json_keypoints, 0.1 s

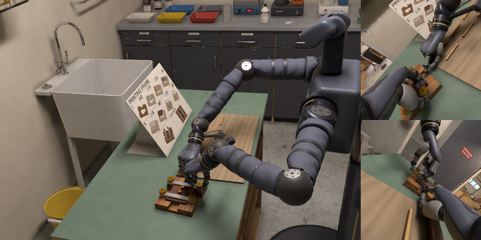R 513 244 -4, -1 35 -94, 1 94 35, 0, tips 33 78 94, 28 110 121, 5 40 64, -10 37 59, -22 38 54. L 443 341 56, 1 0 -100, -96 27 -1, 28, tips 15 -25 124, 24 -69 125, 6 -68 125, -10 -40 66, -21 -39 59. Base. Camera 15 1370 966, 37 -79 -50, -92 -38 -8
{"right": {"points": [513.4, 201.8, 108.4, 512.7, 234.3, -7.6, 512.9, 253.1, -0.6], "thumb": [32.7, 78.3, 94.2], "index": [28.4, 109.5, 121.2], "middle": [5.4, 39.9, 64.0], "ring": [-9.8, 37.4, 58.6], "little": [-21.7, 37.8, 54.3]}, "left": {"points": [442.7, 340.9, 175.6, 420.1, 347.2, 55.4, 466.4, 334.3, 55.7], "thumb": [15.4, -25.2, 124.2], "index": [24.0, -68.6, 125.4], "middle": [5.8, -68.0, 125.4], "ring": [-10.0, -40.2, 65.9], "little": [-21.5, -38.8, 59.4]}, "base": [0.0, 0.0, 0.000]}

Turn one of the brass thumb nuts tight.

{"right": {"points": [513.2, 205.4, 93.9, 513.4, 231.1, -23.7, 513.5, 250.3, -17.9], "thumb": [32.7, 78.5, 94.0], "index": [24.6, 80.0, 126.7], "middle": [5.4, 40.0, 64.0], "ring": [-9.9, 37.5, 58.5], "little": [-21.4, 37.9, 54.2]}, "left": {"points": [445.2, 340.9, 173.4, 422.4, 347.1, 53.3, 468.4, 334.2, 53.5], "thumb": [15.9, -25.0, 124.2], "index": [23.9, -68.4, 125.4], "middle": [5.8, -68.1, 125.3], "ring": [-10.1, -40.2, 66.1], "little": [-20.9, -39.3, 58.7]}, "base": [0.0, 0.0, -0.001]}
